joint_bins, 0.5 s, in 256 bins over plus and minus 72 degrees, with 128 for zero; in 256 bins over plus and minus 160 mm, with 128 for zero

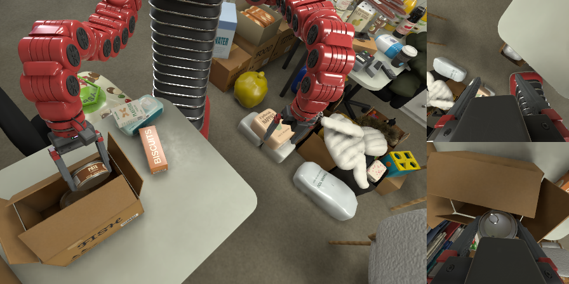R joints -3 25 4 14 15 -36 135, 797 -141 956, 40 17 -90, -69 70 -17, 75. L joints 78 37 -36 2 20 -34 -3, 606 374 948, 0 0 -100, 0 -100 0, 80. Torso joints 621. Camera 1006 83 1531, -52 11 -85, -5 99 16

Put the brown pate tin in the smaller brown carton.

128 127 128 129 129 128 128 207 128 128 128 128 128 128 128 255 128
